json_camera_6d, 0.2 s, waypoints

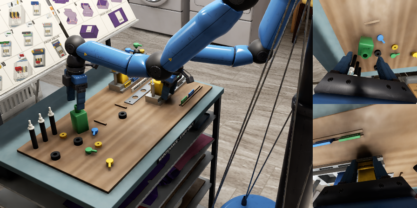R 49 -45 1730, -18 75 63, -53 47 -70, 45. L -304 -8 1514, -9 88 46, 59 42 -69, 70. Base. Camera 941, -3 -84 -54
{"right": {"position": [0.049, -0.045, 1.730], "rotation": [0.826, 0.467, -0.317, -0.534, 0.467, -0.705], "gripper": 0.045}, "left": {"position": [-0.304, -0.008, 1.514], "rotation": [0.805, -0.208, 0.555, 0.586, 0.420, -0.693], "gripper": 0.070}, "base": [0.000, 0.000, 0.000]}

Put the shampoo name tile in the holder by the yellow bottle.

{"right": {"position": [0.049, -0.039, 1.733], "rotation": [0.826, 0.467, -0.317, -0.534, 0.467, -0.705], "gripper": 0.039}, "left": {"position": [-0.304, -0.008, 1.514], "rotation": [0.805, -0.208, 0.555, 0.586, 0.420, -0.693], "gripper": 0.071}, "base": [0.000, 0.000, 0.000]}
